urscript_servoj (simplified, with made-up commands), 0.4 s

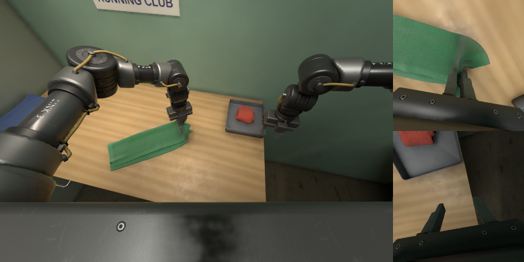R joints 99 47 -113 120 -73 -3 -3, 441 -312 1012, 0 0 -100, -26 -97 0, 60. L joints 86 5 -112 74 -69 2 4, 556 79 931, 0 2 -100, 41 -91 -2, 8. Torso joints 850. Base. Head 0 57. Camera 120 -1 1533, 54 0 -84, 0 -100 0
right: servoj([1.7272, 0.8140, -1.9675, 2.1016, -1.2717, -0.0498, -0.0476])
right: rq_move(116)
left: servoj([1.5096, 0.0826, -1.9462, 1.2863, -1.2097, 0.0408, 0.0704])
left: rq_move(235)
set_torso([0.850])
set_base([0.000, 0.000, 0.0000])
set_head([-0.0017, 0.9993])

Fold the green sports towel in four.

right: servoj([1.7289, 0.8145, -1.9670, 2.1024, -1.2727, -0.0487, -0.0472])
left: servoj([1.5811, 0.2605, -1.9033, 1.5534, -1.1965, 0.0120, 0.1413])
left: rq_move(245)
set_torso([0.849])
set_base([0.000, 0.000, 0.0002])
